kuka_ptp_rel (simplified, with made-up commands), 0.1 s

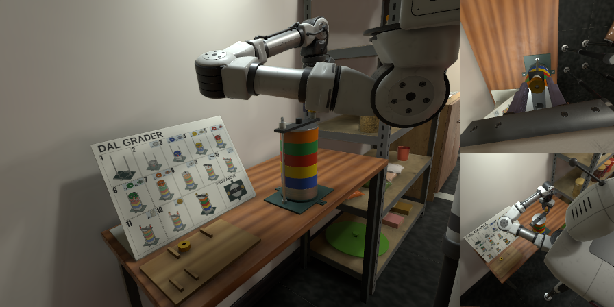R joints -19 97 68 125 -109 -104 160, 502 -251 275, 0 0 -100, -100 0 0, 37. Torso joints 626. Base. Camera 175 540 407, 63 -72 -30, -77 -63 -9

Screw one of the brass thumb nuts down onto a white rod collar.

PTP_REL {A1 -0.04, A2 0.24, A3 0.15, A4 -0.09, A5 -0.07, A6 0.24, A7 -2.12}
GRIP(42.1)
